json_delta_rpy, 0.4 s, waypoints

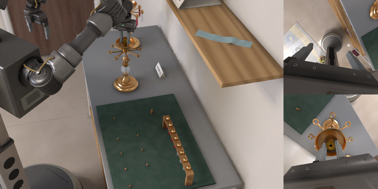R 634 -217 304, 0 0 -100, -32 95 0, 27. L 368 120 364, 0 0 -100, 0 -100 0, 110. Base. Camera -570 -1138 1312, 61 41 -68, 57 -82 1

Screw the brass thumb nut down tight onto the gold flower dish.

{"right": {"position": {"x": -0.9, "y": 1.6, "z": 0.8}, "rotation": {"roll": 0.0, "pitch": 0.0, "yaw": -1.1}, "grip": 0.39}, "left": {"position": {"x": -0.5, "y": 0.5, "z": 0.1}}}
